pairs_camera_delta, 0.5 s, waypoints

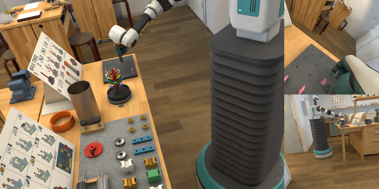R -118 -203 1515, 16 78 60, -15 -59 80, 13, tips 15 27 125, 15 66 126, 6 43 74, -10 40 66, -22 39 59. Base. Camera 1657, -16 -78 -60

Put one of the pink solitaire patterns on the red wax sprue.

position x=+2 y=+17 z=+13 grip=+1 thumb thumb_x=+0 thumb_y=+1 thumb_z=+0 index index_x=+0 index_y=+0 index_z=+0 middle middle_x=+0 middle_y=+0 middle_z=+0 ring ring_x=+0 ring_y=+0 ring_z=+0 little little_x=+0 little_y=+0 little_z=+0 | base forward=+0 left=+0 turn_left=+0.0
